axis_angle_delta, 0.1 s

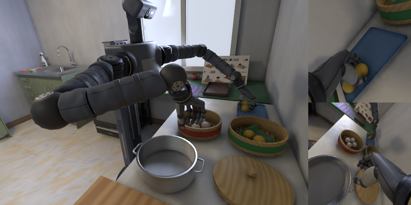R 416 -220 221, 0 0 -100, 8 100 0, 35, tips 15 22 124, 21 72 125, 4 72 125, -12 73 122, -28 74 109. L 562 434 24, -5 1 -100, -98 20 5, 42, tips 15 -16 124, 21 -74 126, 4 -73 125, -12 -68 122, -28 -70 109. Base. Camera 609 -677 521, -54 75 -39, 83 55 -8

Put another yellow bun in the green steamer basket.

right position: 0.0 0.0 0.0; gripper: 3.5; thumb: 0.0 0.0 0.0; index: 0.0 0.0 0.0; middle: 0.0 0.0 0.0; ring: 0.0 -0.1 0.0; little: 0.0 -0.1 0.0
left position: -0.1 0.0 1.4; gripper: 2.8; thumb: 0.0 -0.3 -0.1; index: 0.0 0.2 -0.1; middle: 0.0 0.1 0.0; ring: 0.0 0.0 0.0; little: 0.0 0.0 0.0
base: 0.0 0.0 0.0
